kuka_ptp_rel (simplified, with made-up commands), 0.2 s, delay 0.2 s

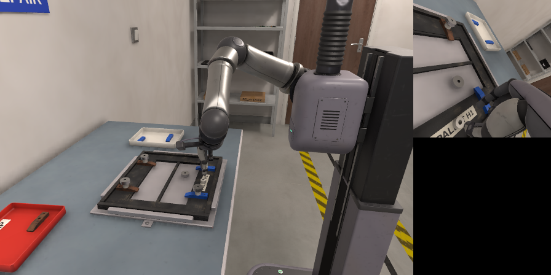R joints 117 -11 64 96 108 96 -14, 373 92 51, 0 -1 -100, 32 -95 1, 16, tips 13 20 104, 12 59 106, 5 37 61, -9 34 55. Torso joints 706. Base. Camera 249 796 458, 15 -91 -40, -99 -16 0

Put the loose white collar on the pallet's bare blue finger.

PTP_REL {A1 -0.04, A2 0.10, A3 -0.11, A4 0.03, A5 -0.10, A6 -0.08, A7 -0.06}
GRIP(15.5)
